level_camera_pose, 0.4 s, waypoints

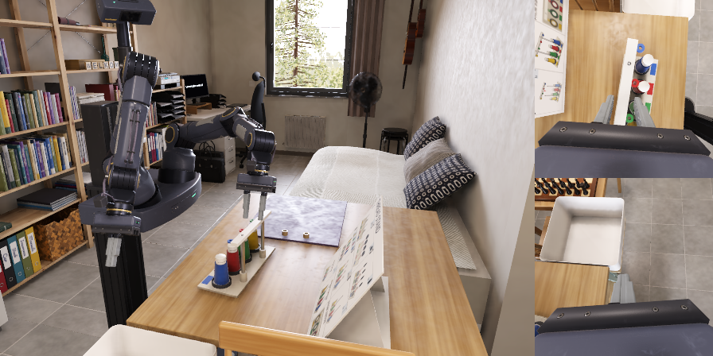R -406 514 869, -6 85 -53, -99 0 12, 0. L -42 458 1042, -10 94 -33, -95 0 31, 36. Base. Camera 1465, 0 31 95, 100 0 0
R398629467494585447401500512000 L489615511490594467405500531036 B500500500

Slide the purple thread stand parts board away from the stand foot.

R409631479503585447400500494000 L492612529499593463400502508036 B500501500
